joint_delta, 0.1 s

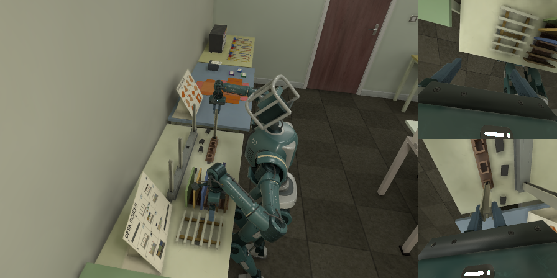R joints 123 87 -116 89 -89 96 -88, 383 -548 264, 0 0 -100, 100 0 0, 21. L joints 107 98 -77 125 106 -116 30, 269 420 353, 0 0 -100, 0 -100 0, 110. Torso joints 374. Base. Camera 203 1287 1342, 10 -81 -58, -99 -16 5

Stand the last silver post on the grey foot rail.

R504498505498501509500480 B500500500
